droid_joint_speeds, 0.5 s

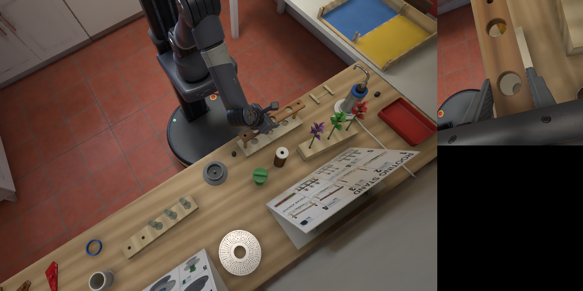R joints 4 41 98 -130 -55 -128, 475 115 930, 1 63 -77, 100 -2 0, 44. Torso joints 531. Base. Camera 820 -246 1815, -39 14 -91, 53 84 -10

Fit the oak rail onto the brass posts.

[0.00, 0.04, 0.01, 0.03, 0.03, -0.04, 0.69, 0.000, 0.000, 0.000, 0.000]
